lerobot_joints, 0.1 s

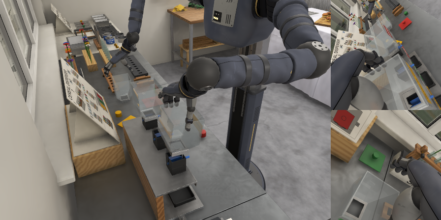R joints -55 106 -5 105 -5 -25 126, 402 -506 179, 0 0 -100, 95 -30 0, 96, tips 15 -25 115, 21 119 116, 4 120 117, -12 120 113, -28 117 92. L joints 70 49 -64 71 117 -89 -85, 556 265 386, 3 -12 -99, 24 97 -11, 96, tips 5 18 119, 21 -96 124, 4 -96 125, -13 -96 121, -28 -114 95. Torso joints 889. Base. Camera 938 757 819, -46 -69 -56, -81 58 -5
{"right_j1.pos": -54.6, "right_j2.pos": 106.4, "right_j3.pos": -4.9, "right_j4.pos": 105.2, "right_j5.pos": -5.3, "right_j6.pos": -25.3, "right_j7.pos": 126.2, "right_grip.pos": 100, "right_thumb_x.pos": 14.8, "right_thumb_y.pos": -25.5, "right_thumb_z.pos": 115.4, "right_index_x.pos": 20.8, "right_index_y.pos": 119.3, "right_index_z.pos": 115.8, "right_middle_x.pos": 4.1, "right_middle_y.pos": 119.9, "right_middle_z.pos": 116.8, "right_ring_x.pos": -12.3, "right_ring_y.pos": 120.3, "right_ring_z.pos": 113.1, "right_little_x.pos": -28.5, "right_little_y.pos": 117.0, "right_little_z.pos": 92.2, "left_j1.pos": 70.4, "left_j2.pos": 49.4, "left_j3.pos": -63.6, "left_j4.pos": 71.3, "left_j5.pos": 117.2, "left_j6.pos": -88.9, "left_j7.pos": -84.7, "left_grip.pos": 100, "left_thumb_x.pos": 5.1, "left_thumb_y.pos": 18.1, "left_thumb_z.pos": 119.2, "left_index_x.pos": 21.4, "left_index_y.pos": -96.1, "left_index_z.pos": 123.7, "left_middle_x.pos": 3.9, "left_middle_y.pos": -96.4, "left_middle_z.pos": 124.5, "left_ring_x.pos": -13.1, "left_ring_y.pos": -95.8, "left_ring_z.pos": 121.4, "left_little_x.pos": -27.9, "left_little_y.pos": -114.1, "left_little_z.pos": 95.0, "t1.pos": 889.1, "forward.pos": 0.0, "left.pos": 0.0, "turn_left.pos": 0.0}

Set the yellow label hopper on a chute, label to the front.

{"right_j1.pos": -54.4, "right_j2.pos": 106.3, "right_j3.pos": -5.1, "right_j4.pos": 105.2, "right_j5.pos": -5.4, "right_j6.pos": -25.2, "right_j7.pos": 126.2, "right_grip.pos": 100, "right_thumb_x.pos": 14.8, "right_thumb_y.pos": -25.6, "right_thumb_z.pos": 115.3, "right_index_x.pos": 20.8, "right_index_y.pos": 118.8, "right_index_z.pos": 115.3, "right_middle_x.pos": 3.3, "right_middle_y.pos": 119.8, "right_middle_z.pos": 116.7, "right_ring_x.pos": -12.3, "right_ring_y.pos": 120.6, "right_ring_z.pos": 113.6, "right_little_x.pos": -28.2, "right_little_y.pos": 117.4, "right_little_z.pos": 91.6, "left_j1.pos": 70.3, "left_j2.pos": 48.7, "left_j3.pos": -64.4, "left_j4.pos": 69.5, "left_j5.pos": 116.7, "left_j6.pos": -88.6, "left_j7.pos": -86.2, "left_grip.pos": 88, "left_thumb_x.pos": 3.7, "left_thumb_y.pos": 7.5, "left_thumb_z.pos": 122.2, "left_index_x.pos": 21.2, "left_index_y.pos": -91.4, "left_index_z.pos": 124.3, "left_middle_x.pos": 4.1, "left_middle_y.pos": -92.7, "left_middle_z.pos": 124.4, "left_ring_x.pos": -12.9, "left_ring_y.pos": -91.0, "left_ring_z.pos": 121.7, "left_little_x.pos": -27.7, "left_little_y.pos": -114.1, "left_little_z.pos": 95.1, "t1.pos": 889.0, "forward.pos": 0.0, "left.pos": 0.0, "turn_left.pos": 0.0}
